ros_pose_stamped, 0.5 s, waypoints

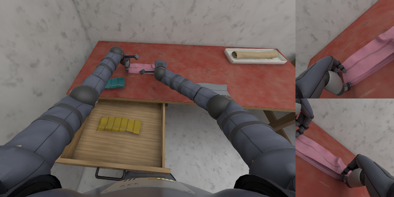R 756 -65 819, 41 -3 -91, 91 -6 42, 0, tips 14 39 125, 16 52 126, 7 45 63, -10 43 56, -22 41 51. L 783 138 820, 4 0 -100, -100 9 -4, 17, tips 15 -24 125, 15 -70 125, 6 -44 74, -10 -40 66, -21 -39 59. Base. Head 0 54. Camera 122 0 1376, 58 0 -81, 0 -100 0
right_pose: {position: {x: 0.7562, y: -0.0652, z: 0.8191}, orientation: {x: 0.714, y: 0.667, z: 0.145, w: 0.155}}
right_gripper: {position: 0.0000}
right_thumb: {thumb_x: 0.0144, thumb_y: 0.0392, thumb_z: 0.1249}
right_index: {index_x: 0.0165, index_y: 0.0520, index_z: 0.1258}
right_middle: {middle_x: 0.0065, middle_y: 0.0450, middle_z: 0.0629}
right_ring: {ring_x: -0.0099, ring_y: 0.0431, ring_z: 0.0558}
right_little: {little_x: -0.0217, little_y: 0.0415, little_z: 0.0511}
left_pose: {position: {x: 0.7830, y: 0.1384, z: 0.8198}, orientation: {x: -0.676, y: 0.737, z: -0.016, w: 0.016}}
left_gripper: {position: 0.0174}
left_thumb: {thumb_x: 0.0149, thumb_y: -0.0242, thumb_z: 0.1246}
left_index: {index_x: 0.0151, index_y: -0.0698, index_z: 0.1253}
left_middle: {middle_x: 0.0064, middle_y: -0.0435, middle_z: 0.0743}
left_ring: {ring_x: -0.0100, ring_y: -0.0400, ring_z: 0.0658}
left_little: {little_x: -0.0212, little_y: -0.0388, little_z: 0.0594}
base: {forward: 0.0000, left: 0.0000, turn_left: 0.000}
head: {pan: 0.001, tilt: 0.948}

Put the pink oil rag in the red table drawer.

right_pose: {position: {x: 0.7564, y: -0.0651, z: 0.8159}, orientation: {x: 0.714, y: 0.667, z: 0.144, w: 0.155}}
right_thumb: {thumb_x: 0.0181, thumb_y: 0.0668, thumb_z: 0.1123}
right_index: {index_x: 0.0221, index_y: 0.0246, index_z: 0.1123}
right_middle: {middle_x: 0.0065, middle_y: 0.0450, middle_z: 0.0628}
right_ring: {ring_x: -0.0100, ring_y: 0.0434, ring_z: 0.0556}
right_little: {little_x: -0.0211, little_y: 0.0408, little_z: 0.0514}
left_pose: {position: {x: 0.7831, y: 0.1391, z: 0.8142}, orientation: {x: -0.676, y: 0.736, z: -0.015, w: 0.015}}
left_gripper: {position: 0.0178}
left_thumb: {thumb_x: 0.0152, thumb_y: -0.0234, thumb_z: 0.1245}
left_index: {index_x: 0.0155, index_y: -0.0692, index_z: 0.1252}
left_middle: {middle_x: 0.0064, middle_y: -0.0437, middle_z: 0.0745}
left_ring: {ring_x: -0.0101, ring_y: -0.0403, ring_z: 0.0651}
left_little: {little_x: -0.0214, little_y: -0.0396, little_z: 0.0592}
base: {forward: -0.0001, left: 0.0000, turn_left: 0.000}
head: {pan: -0.001, tilt: 0.948}
